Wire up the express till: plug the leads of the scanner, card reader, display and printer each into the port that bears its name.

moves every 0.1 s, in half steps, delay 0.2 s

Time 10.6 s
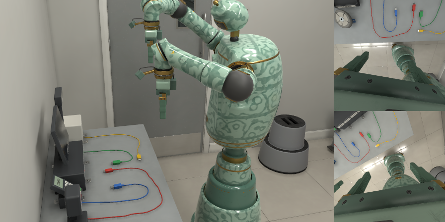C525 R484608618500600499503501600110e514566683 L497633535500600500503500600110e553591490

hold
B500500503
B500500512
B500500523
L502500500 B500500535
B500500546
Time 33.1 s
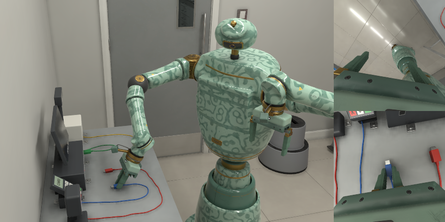C525 R451718537453587484468500595016e469636609 L583648497500600500432499574110e653617498

R437468534500512500500
R427488536500512500500
R433504525500510500500
R443512509
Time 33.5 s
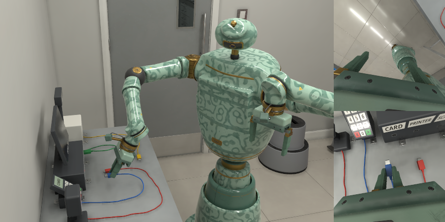C525 R443707542452587486472500596016e466629614 L584648497500600500432499574110e653617498

R453516497
R462514492
R479508495
hold
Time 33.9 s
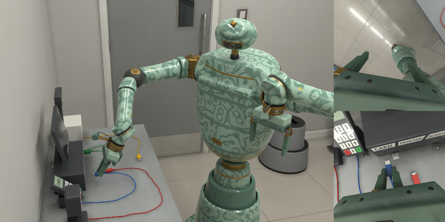C525 R430709544452587488476500597016e465632616 L584648497500600500432499574110e653617498

hold
hold
R496500499
R491500497500502500500
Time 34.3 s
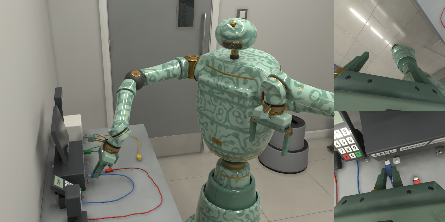C525 R427711544451587488476500597016e465634616 L584648497500600500432499574110e653617498

R490500498
R490498498
R490498498
R490498498
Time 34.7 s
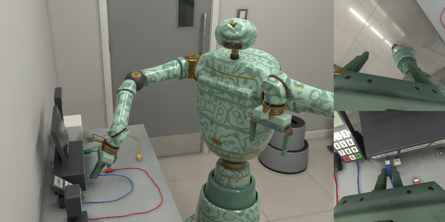C525 R426711543451587488477500597016e466634615 L583648497500600500432499574110e653617498

R488500498500500502500
R485498496
hold
hold
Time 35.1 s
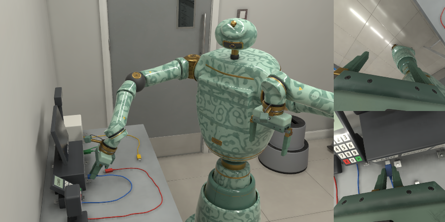C525 R424711543452587489477500597016e466635614 L584648497500600500432499574110e653617498

hold
hold
R490498500
R486498498
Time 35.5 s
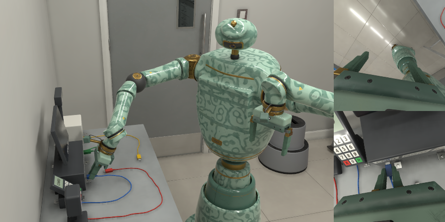C525 R423711543451587489477500597016e467636613 L584648497500600500432499574110e653617498

R481498497
R479498495
R475498494
R473498494
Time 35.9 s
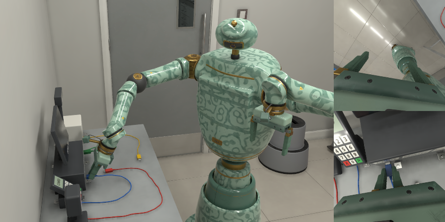C525 R423711543452587489477500597016e467636613 L584648498499600500432499574110e653617498

R473498494
hold
R488498498
R496498501
